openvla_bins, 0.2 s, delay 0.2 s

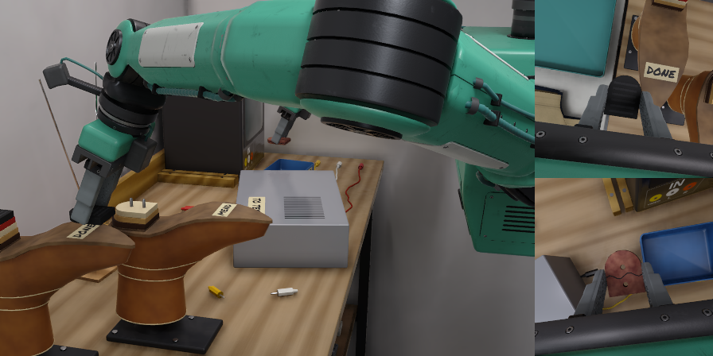R 33 -109 1749, -40 81 43, 37 -29 88, 43. L -220 35 846, -40 84 38, 23 -30 92, 40. Base. Camera 1391, 0 -95 -31

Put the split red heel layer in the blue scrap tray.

138 133 161 127 129 128 87 128 128 128 128 128 128 69 128 128 128
